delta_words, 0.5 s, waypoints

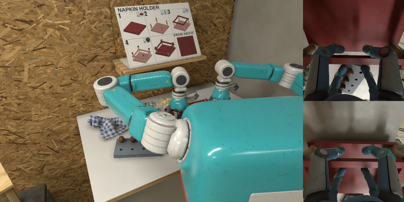R 306 502 780, 0 100 -1, -38 -1 -92, 51, tips 0 -32 123, 31 0 123, 0 32 123, -32 0 123. L 101 499 702, 0 100 -1, 92 0 -38, 50, tips 0 33 123, 32 0 123, 0 -30 123, -32 0 123. Base. Camera 603, -2 49 87, 100 4 0

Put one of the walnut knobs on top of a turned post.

R up 14 near 1 close 1t500500500i501500500m500500500r500500500 L up 13 open 1t500499500i500500500m500499500r499500500 B500500500
